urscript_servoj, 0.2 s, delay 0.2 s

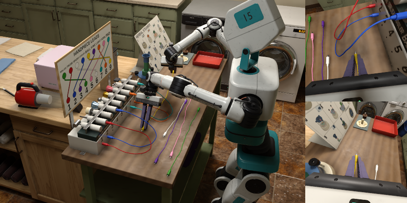R joints 119 41 -129 98 -99 98 -45, 494 -404 96, 5 -64 -76, -100 -8 -1, 10. L joints 103 -8 -124 56 -78 92 -40, 548 89 20, 7 50 -87, 99 -14 0, 11. Torso joints 359. Base. Camera 140 1474 1119, 21 -81 -55, -97 -25 0
servoj([2.0797, 0.7078, -2.2456, 1.7113, -1.7261, 1.7077, -0.7777]) # right
rq_move(235) # right
servoj([1.7900, -0.1399, -2.1596, 0.9732, -1.3646, 1.6097, -0.7065]) # left
rq_move(234) # left
set_torso([0.359])
set_base([0.000, 0.000, 0.0000])

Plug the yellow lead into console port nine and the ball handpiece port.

servoj([2.1788, 0.7785, -2.1958, 1.8506, -1.7612, 1.6704, -0.8788]) # right
rq_move(255) # right
servoj([1.9144, -0.1742, -2.0750, 0.9651, -1.3103, 1.7278, -0.7384]) # left
rq_move(255) # left
set_base([0.000, 0.000, -0.0003])
